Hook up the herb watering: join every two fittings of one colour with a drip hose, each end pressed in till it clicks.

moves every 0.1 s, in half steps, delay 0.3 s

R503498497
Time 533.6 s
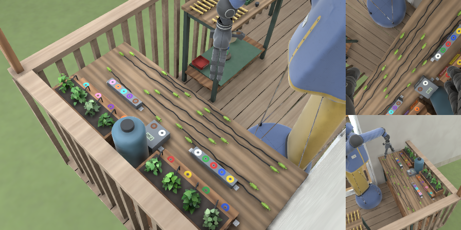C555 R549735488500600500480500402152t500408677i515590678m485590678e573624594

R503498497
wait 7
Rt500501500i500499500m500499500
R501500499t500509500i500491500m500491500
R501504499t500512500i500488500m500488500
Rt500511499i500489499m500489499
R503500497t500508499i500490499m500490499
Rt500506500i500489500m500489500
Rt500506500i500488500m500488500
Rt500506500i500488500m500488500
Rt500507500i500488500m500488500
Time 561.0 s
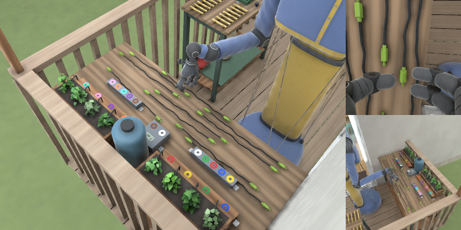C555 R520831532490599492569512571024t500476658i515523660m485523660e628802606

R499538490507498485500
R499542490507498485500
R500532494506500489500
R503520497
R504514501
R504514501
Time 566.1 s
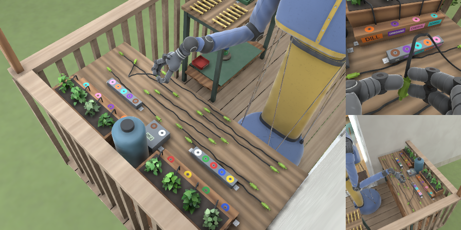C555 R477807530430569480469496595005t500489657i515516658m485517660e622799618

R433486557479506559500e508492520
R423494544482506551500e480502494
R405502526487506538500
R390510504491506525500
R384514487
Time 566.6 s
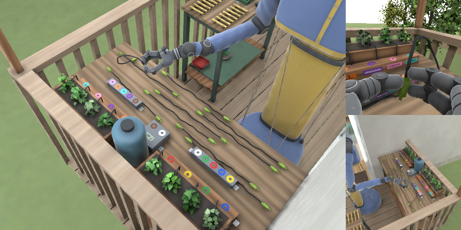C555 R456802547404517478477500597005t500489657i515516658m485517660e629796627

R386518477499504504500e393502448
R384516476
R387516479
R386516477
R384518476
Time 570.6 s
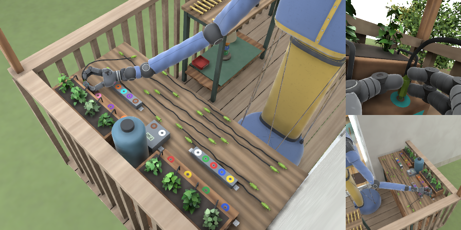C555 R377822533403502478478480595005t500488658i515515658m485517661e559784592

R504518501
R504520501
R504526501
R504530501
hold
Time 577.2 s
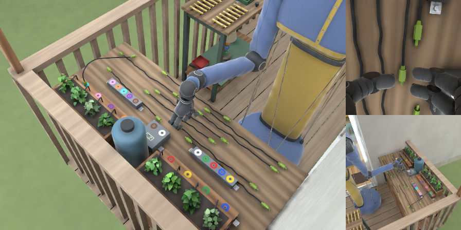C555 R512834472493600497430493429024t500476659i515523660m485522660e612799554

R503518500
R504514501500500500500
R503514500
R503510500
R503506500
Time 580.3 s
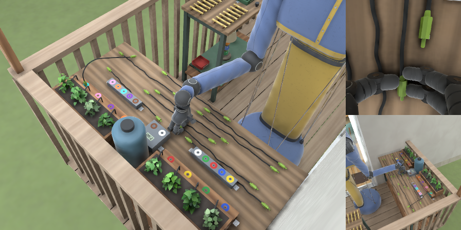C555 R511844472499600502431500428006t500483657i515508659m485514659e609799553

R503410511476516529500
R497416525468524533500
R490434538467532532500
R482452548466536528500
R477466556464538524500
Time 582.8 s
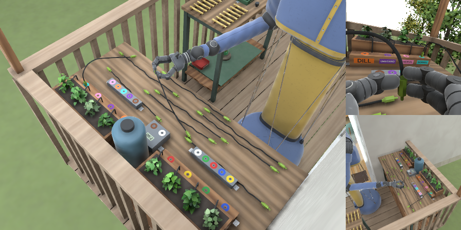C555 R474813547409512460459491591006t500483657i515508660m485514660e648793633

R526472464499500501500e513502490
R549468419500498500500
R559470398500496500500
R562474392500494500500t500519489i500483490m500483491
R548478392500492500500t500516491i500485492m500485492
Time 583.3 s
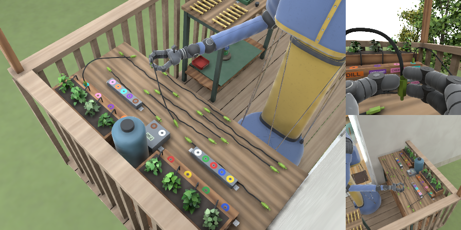C555 R471809554408502461461501592006t500483657i515508660m485514660e648792635

R527482387500490500500
R496494392500488500500t500518490i500484491e457520458
R458508399500488500500e420522463
R429518410500486500500t500520488i500482489m500482490
R416520417500486500500t500522486i500480488m500480489
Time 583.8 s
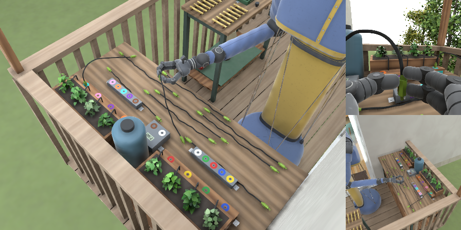C555 R481804521411503454454501589006t500483658i515508660m485514660e651797619

R413520422500486500500t500523485i500479487m500480488
R413520420500486497500
R413522422500484497500m500480488
R413522422501484499500
R416520428501484499500e380488463
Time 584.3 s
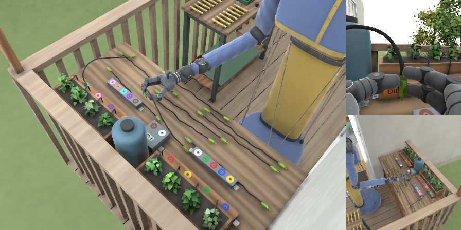C555 R462810500417502445445501583005t500483658i515508661m485514660e628801610

R426516435501486499500e390484464
R441512448501490499500e413484468
R462506464501492499500
R480502483
hold
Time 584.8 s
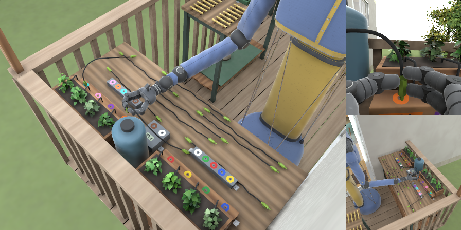C555 R439816478425502434434502575005t500483658i515508661m485514660e595799597

R503496500t500521487i500481488m500482489
Rt500518490i500484491m500484492
Rt500517491m500485492
Rt500517490
hold
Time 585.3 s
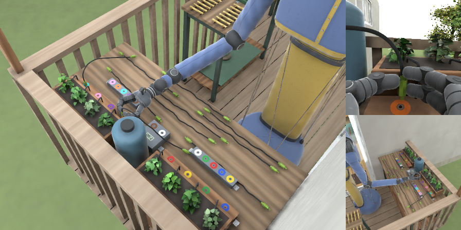C555 R436817476427503432432502574006t500483658i515508661m485514661e591798595

hold
hold
R504500501499500499500
R508504503
R508508503497498497500
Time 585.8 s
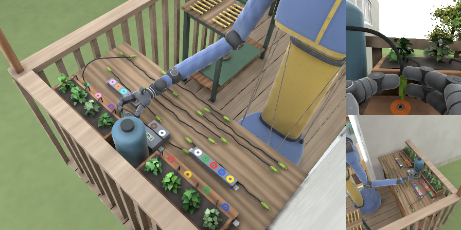C555 R436817476427503432432502574006t500483658i515508661m485515661e591798595

R507508504
R503504500
R500504497
R497502494
R499504496
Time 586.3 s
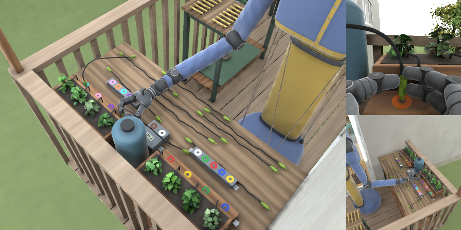C555 R437820477427503432432504573006t500483658i515508661m485515661e591798596

R501504499
R504504501t500518489i500483490m500483491
R504506501t500521487i500481488m500482489
Rt500523486i500480487m500480488
Rt500524484i500479486m500479487
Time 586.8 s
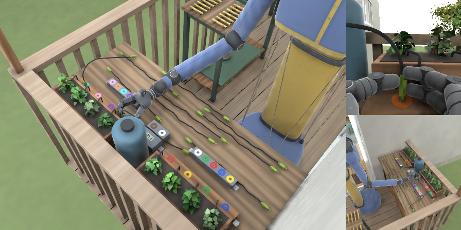C555 R436821476427503432432504573006t500483658i515508661m485515661e590798594

R503502500
hold
hold
R503508500
R503516500
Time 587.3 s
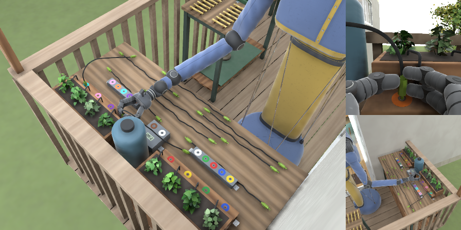C555 R436822476427503432432504573005t500484658i515508661m485514661e590798594

R504522501
R504522501
R504528501503500503500
R503534500507500504500
R503534500508500506500
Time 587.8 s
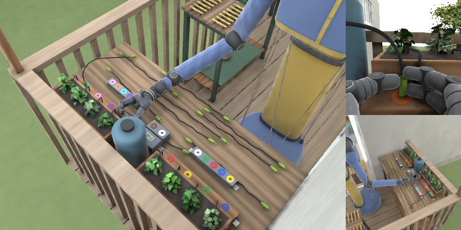C555 R436823476427503432432504573005t500483658i515508661m485514661e590798594

R503526500508500506500
R503514500
R503504500
R503500500
R503496500
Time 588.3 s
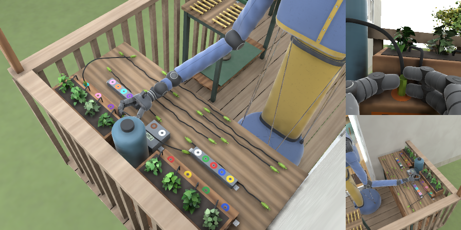C555 R436824476427503432432497573005t500483658i515508661m485514660e589797594

hold
hold
Rt500521487i500482488m500482489
Rt500510493i500494493m500492494
R501496499501500501500t500497499i500509498m500504498
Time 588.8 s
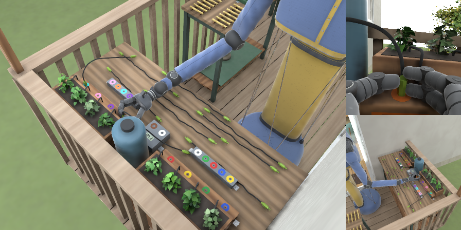C555 R436824476427503432432497573005t500483658i515508661m485514660e590798595

Rt500493501i500514499m500509499
Rt500492502i500514500m500509500
Rt500493502i500508501
Rt500498500m500502500
Ri500499500
R508494503i500499500m500499500
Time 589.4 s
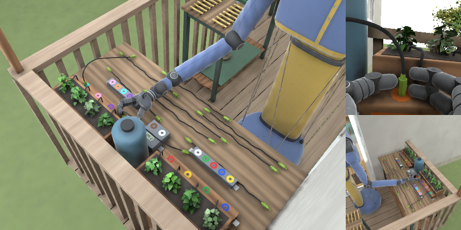C555 R436824476427503432432496573021t500478658i515521660m485521659e590797595

R515490510t500501500
R529482524501504501500
R548468540504514501500e559512526
R559458546517520500500e575514531
R563454548534520498500e569510534
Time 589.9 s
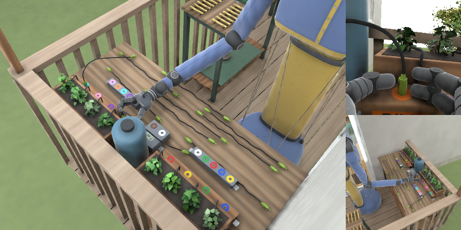C555 R438823478427504432432496573025t500476658i515523660m485523660e593798598

R556458543547518496500e546502533
R548464537554514495500
R538468533555506497500
R536472529557500498500
R534474529555498497500
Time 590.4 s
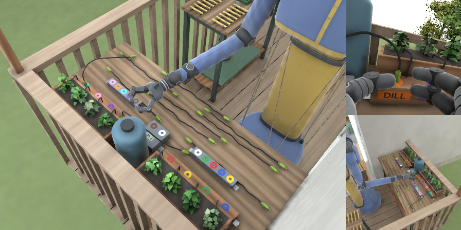C555 R452814490418521447443476579024t500476658i515522660m485523660e609800607

R534474529557494495500
R534478529557490492500e450482540
R531482532555486491500e439476546
R529486533554482489500e436474546
R528492534551480487500e441474540
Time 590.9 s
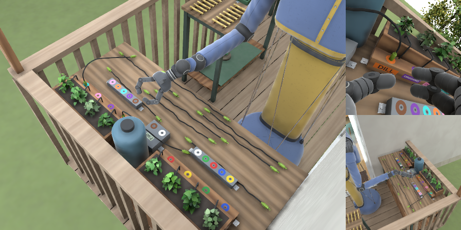C555 R461809499420547463441442555024t500476658i515522660m485523660e602797617

R526496536550478485500e460482522
R528498537548474484500e494500491
R526502539546472481500e538526447
R523506539541470479500e569546399
R521508538536470479500e580552367
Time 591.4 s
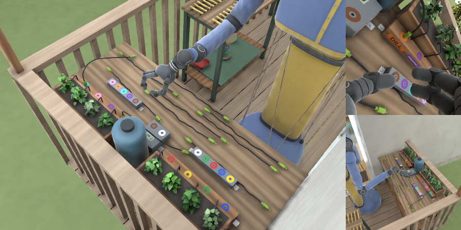C555 R468808508430567476429432518024t500476658i515522660m485523660e590791626

R519512537533470479500e574544350
R518512536530472479500e559530351
R519516534529470478500
R519518537529464475500
R518526536529462469500
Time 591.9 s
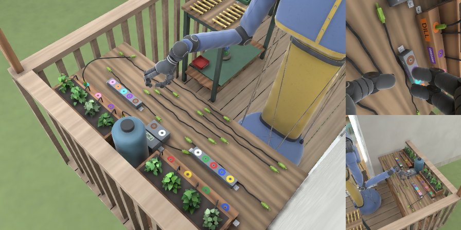C555 R475812519450586486420448470024t500476658i515522660m485523660e608802594

R515534533526462466500
R511546526522466468500
R508558520517474469500
R504552513512484478500
R503536506506492489500
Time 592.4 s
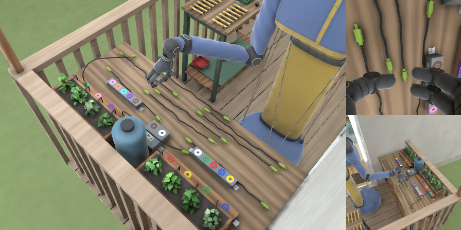C555 R480820529477597494427478435024t500476658i515522660m485523660e611800560

R504518501
hold
hold
hold
hold
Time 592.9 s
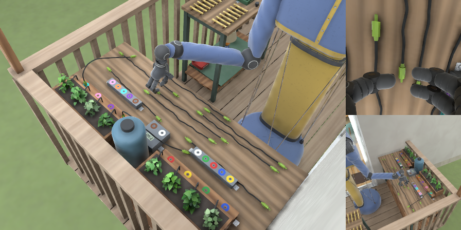C555 R481832531490600499433493426024t500476658i515522660m485523660e607800559

hold
R500510500500500497500
R499526499502498493500
R499536499504498490500
R499538499504498490500
R500532500503500494500
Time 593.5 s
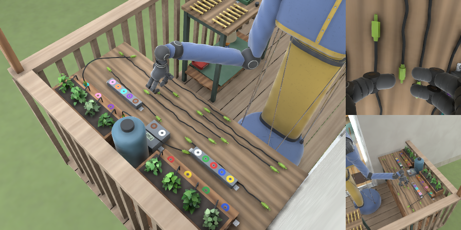C555 R481834531492600499433494426024t500476658i515522660m485523660e606799559

R503522500
R503514500500500500500
R503512500
R501508501
R501506501
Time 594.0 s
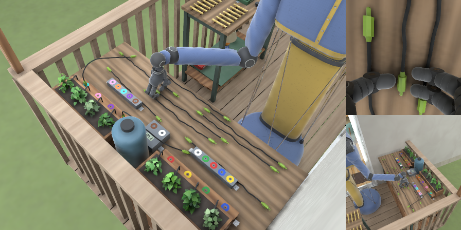C555 R480843531498600502433500426024t500476658i515522660m485523660e603799562

hold
hold
Rm500500501
Rt500503500i500497501m500496500
Rt500504500i500496501
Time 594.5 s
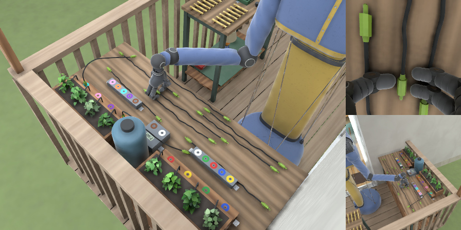C555 R480845531498600501433499425024t500476658i515522659m485522660e603800563

Rm500495500
Rt500503501i500496501m500496501
Rt500503501i500496501m500496501
Rt500503500m500495500
Rt500499500i500495500m500498500
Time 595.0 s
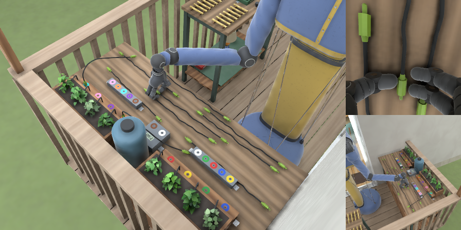C555 R480845530497600501433499425018t500479658i515520659m485519660e603800562

Rt500498500i500495500m500500499
hold
Ri500496501m500501500
Ri500496501
Ri500496501
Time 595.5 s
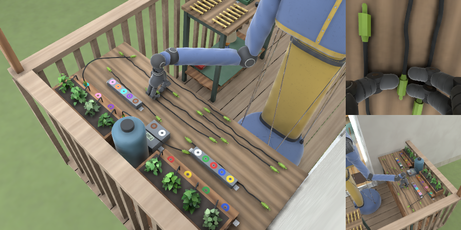C555 R480845530497600501433499426013t500481658i515516659m485516660e603800563

Ri500495500
hold
Ri500495500
hold
Ri500495500
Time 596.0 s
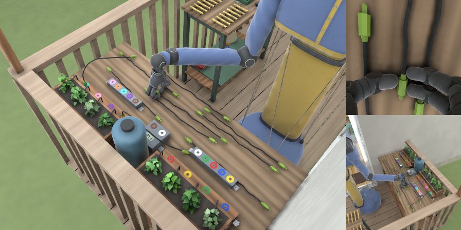C555 R480845530497600501433499426012t500480658i515513660m485517659e603800562

hold
Rt500505498i500497499m500497499
Rt500514493i500491494m500490495
Rt500521487i500484490m500484491
Rt500522486i500481489m500482490
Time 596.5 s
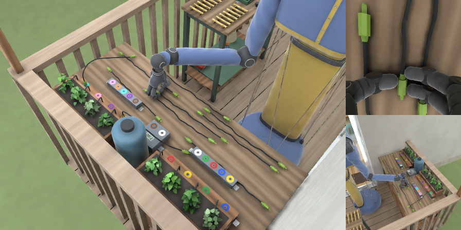C555 R480845530497600501433499426011t500480658i515511660m485517660e603800562

hold
R504492501
R504478499
R504456499501502501500t500520487m500481490
R504432501498506507500
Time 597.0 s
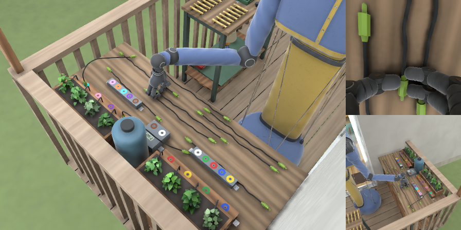C555 R480845530497600501433499426006t500485656i515511659m485515659e603800562

R501412510495516518500
R500404517491526528500e527508524
R493418530488534534500e530512557
R487444541488538534500
R481464552484542532500
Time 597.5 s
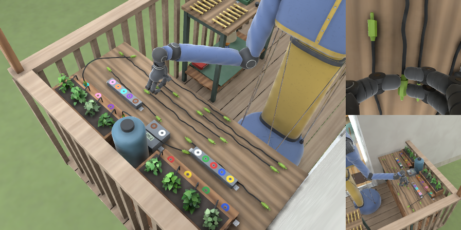C555 R480829532488599500427491432006t500485657i515510660m485515659e607800562

R477474556483542531500
R475480558480542531500
R475482560478542529500
R475484560476540529500
R475484558473538529500
